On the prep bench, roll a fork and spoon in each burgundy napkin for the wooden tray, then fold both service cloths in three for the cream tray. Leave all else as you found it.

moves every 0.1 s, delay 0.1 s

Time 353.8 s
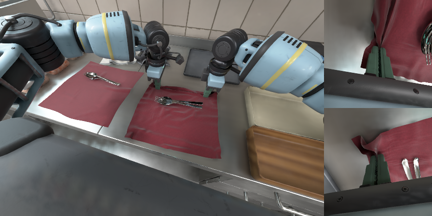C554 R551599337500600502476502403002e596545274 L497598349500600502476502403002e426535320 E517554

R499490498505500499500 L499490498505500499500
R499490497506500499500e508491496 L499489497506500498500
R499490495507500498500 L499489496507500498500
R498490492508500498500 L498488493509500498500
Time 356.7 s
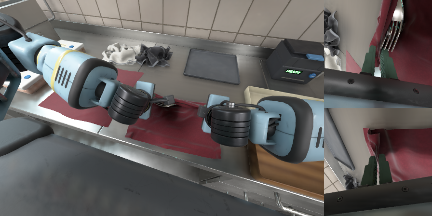C554 R546595318517571569483571431012e611546264 L492593328517571568483571431012e413533318 E517554

R500500500500500500504 L500500500500500500504
hold
hold
R500499500 L500499501
L500499500
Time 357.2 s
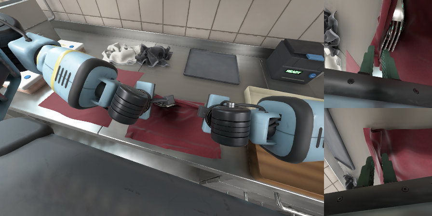C554 R546595318517571569483571431016e611546264 L492593328517571568483571431016e413533318 E517554

R500497498 L499497498
R499495496 L499495496
R499493495e501493500 L499492495
R498492494 L499491494500500500503
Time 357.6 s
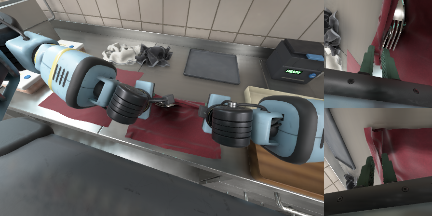C554 R546593317517571569483571431016e612545264 L492591328517571568483571431016e413532317 E517554

R498492493 L498492493
R498493491499500500504 L498493492499500500500
R498495489495500501500 L498496489495500501500
R498497487491500502503 L497499487491500502505
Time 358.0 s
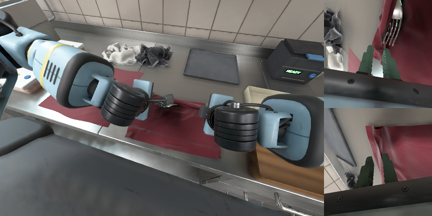C554 R545590313517571568483570431020e611542264 L491588325517571568483570431019e413530317 E517554

R497498484487499503500 L496501485487500503500e497492498
R496499482484499503503 L496501483484499504503
R496500481482500504500 L496501481482499505500
R495500479482500504503 L496502479482500504503
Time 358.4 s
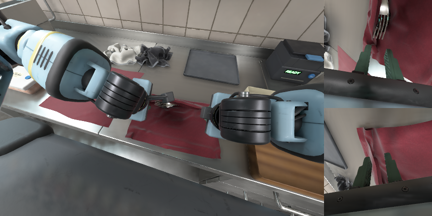C554 R544590307513583554481556419026e612541264 L490588318513583554480555419027e412528317 E517554

R495499478483499504500 L495501479483500504500
R495499478483499504503 L495501479483500504503
R496499477484500503500 L496500478484500504500
R495500477485500503500e499499501 L496501479485500504500e500498499
